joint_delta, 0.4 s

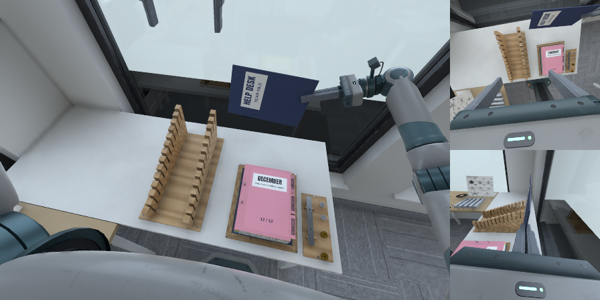R joints 55 31 -36 61 112 -84 112, 734 -161 361, 0 92 -39, 99 -5 -11, 3. L joints 132 35 -104 99 125 -97 61, 539 182 656, 0 0 -100, 0 -100 0, 128. Torso joints 872. Base. Head 12 54. Camera 129 14 818, 57 12 -82, 20 -98 0

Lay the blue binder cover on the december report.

R298578580691576637621497 L500500500499500500499500 B500500500
